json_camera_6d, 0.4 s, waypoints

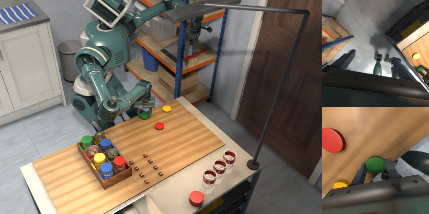R -92 46 1848, -3 75 66, -100 0 -5, 51. L 194 -354 1965, -4 75 67, -33 62 -71, 110. Base. Camera 1292, 4 -74 -67
{"right": {"position": [-0.092, 0.046, 1.848], "rotation": [0.038, 0.663, -0.748, -0.999, 0.004, -0.047], "gripper": 0.051}, "left": {"position": [0.194, -0.354, 1.965], "rotation": [0.942, 0.246, -0.226, -0.332, 0.620, -0.711], "gripper": 0.110}, "base": [0.000, 0.000, 0.000]}

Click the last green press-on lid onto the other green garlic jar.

{"right": {"position": [-0.093, 0.036, 1.831], "rotation": [0.038, 0.662, -0.748, -0.999, 0.005, -0.046], "gripper": 0.040}, "left": {"position": [0.194, -0.354, 1.965], "rotation": [0.942, 0.247, -0.226, -0.332, 0.620, -0.711], "gripper": 0.110}, "base": [0.000, 0.000, 0.000]}
